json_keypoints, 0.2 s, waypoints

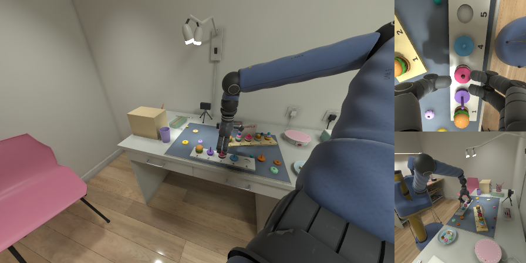R 498 -527 71, 0 1 -100, -54 84 0, 32, tips 0 -28 159, 15 27 160, -15 27 161. Base. Head -37 31. Camera 125 -62 534, 68 -52 -52, -60 -80 0
{"arm": {"points": [497.7, -527.8, 191.0, 512.1, -549.2, 70.9, 483.9, -505.1, 71.1], "thumb": [0.0, -27.7, 158.8], "index": [15.2, 27.2, 160.4], "middle": [-15.2, 27.1, 160.6]}, "base": [0.0, 0.0, 0.000], "head": [-0.649, 0.540]}

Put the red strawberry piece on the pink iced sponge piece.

{"arm": {"points": [506.4, -557.5, 221.2, 517.6, -580.1, 101.1, 494.9, -534.3, 101.3], "thumb": [0.0, -26.6, 158.8], "index": [15.2, 26.0, 160.4], "middle": [-15.2, 26.0, 160.6]}, "head": [-0.647, 0.542]}
